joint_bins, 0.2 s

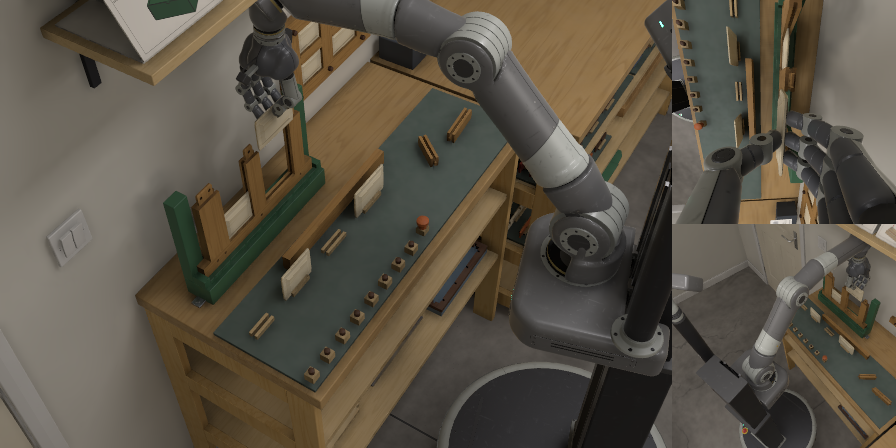R joints 9 33 1 61 -30 97 -23, 716 -107 343, 9 -2 -100, 96 -27 9, 0, tips 0 -14 176, 30 10 177, 0 9 178, -30 9 178. Torso joints 778. Base. Camera 113 1133 1505, 24 -62 -75, -95 -31 -5

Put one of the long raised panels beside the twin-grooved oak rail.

128 135 127 117 126 133 125 0 128 128 128 128 128 128 128 128 128 128 128 128 128 128 128 128
